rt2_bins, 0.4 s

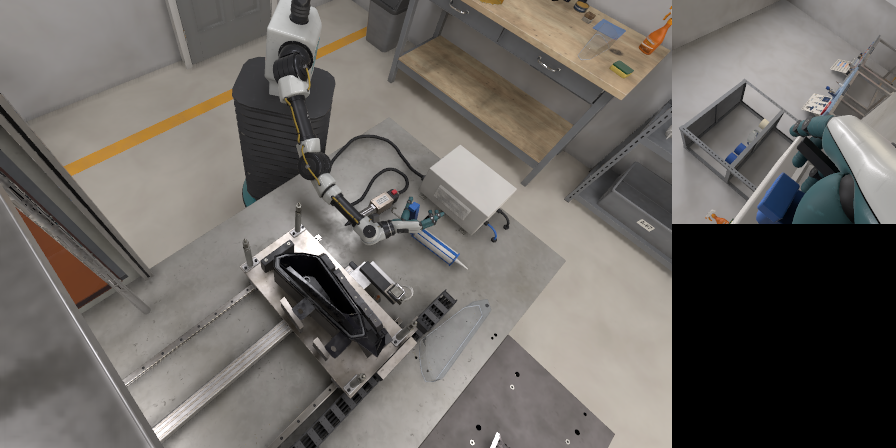R 593 -478 139, 46 86 22, 83 -50 23, 96, tips 9 -12 122, 22 118 118, 4 91 125, -13 68 121, -29 87 109. Base. Camera 272 -1245 1182, 2 51 -86, 98 16 11

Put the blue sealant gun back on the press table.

0 128 128 130 128 128 128 0 129 132 129 128 128 128 128 128 128 128 128 128 129 125 128 128 128 128
